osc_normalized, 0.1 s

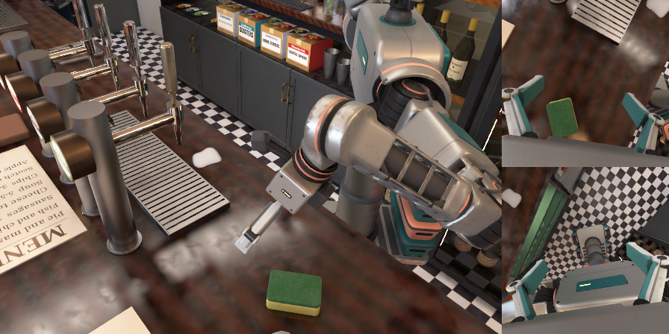R 342 19 351, 0 0 -100, 0 -100 0, 144. L 359 659 118, 37 -20 -91, -49 -87 0, 144. Camera 338 1171 649, 8 -78 -62, -100 -10 0

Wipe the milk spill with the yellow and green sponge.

[0.000, 0.000, 0.000, 0.000, 0.000, 0.000, -1.00, -0.068, 0.094, -0.027, 0.008, 0.029, 0.129, -1.00]
